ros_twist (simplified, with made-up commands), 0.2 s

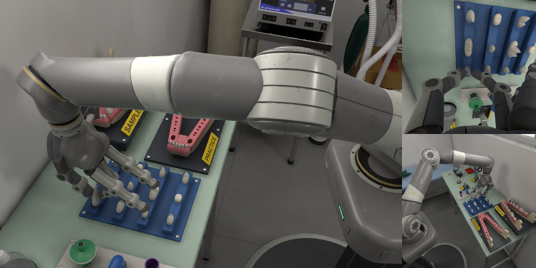R 669 28 63, -13 3 -99, -96 25 14, 12, tips 0 -19 176, 30 125 157, 0 16 178, -30 123 159. Base. Camera 480 554 746, -4 -72 -70, -100 1 5

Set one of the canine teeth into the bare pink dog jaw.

twist: {linear: {x: 0.000, y: 0.000, z: 0.000}, angular: {x: 0.00, y: 0.00, z: 0.00}}
gripper: {position: 0.000}
thumb: {thumb_x: 0.000, thumb_y: 0.015, thumb_z: 0.000}
index: {index_x: 0.000, index_y: 0.000, index_z: 0.000}
middle: {middle_x: 0.000, middle_y: -0.021, middle_z: 0.001}
ring: {ring_x: 0.000, ring_y: 0.000, ring_z: 0.000}
cmd_vel: {linear: {x: 0.000, y: 0.000}, angular: {z: 0.00}}
